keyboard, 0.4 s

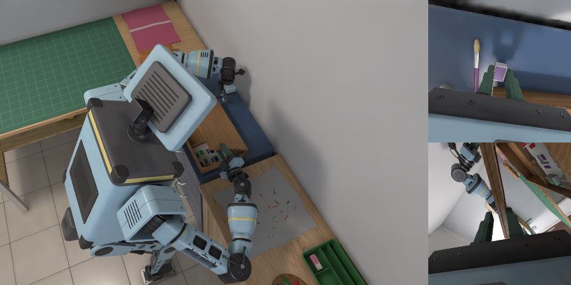R 44 1293 844, -41 0 91, -52 82 -23, 25. L 79 1404 1227, 0 100 0, 35 0 -94, 21. Base. Camera 1445, 1 83 56, 100 -1 0

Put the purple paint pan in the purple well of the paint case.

R> x1 L> a8 r61 w1 e3 x21
